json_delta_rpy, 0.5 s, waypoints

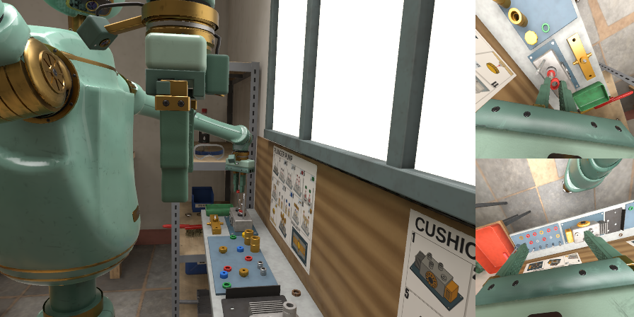R 276 -401 414, 0 0 -100, 0 100 0, 110. L 440 501 161, 0 -1 -100, -75 66 0, 18. Base. Camera 299 -715 480, 11 98 -16, 99 -10 3

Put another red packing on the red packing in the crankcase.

{"right": {"position": {"x": 0.3, "y": -0.4, "z": -0.2}}, "left": {"position": {"x": 15.3, "y": 7.1, "z": -40.2}, "rotation": {"roll": 0.6, "pitch": 0.0, "yaw": -0.6}, "grip": 0.14}, "base": {"forward": -0.1, "left": -0.1, "turn_left": 0.0}}
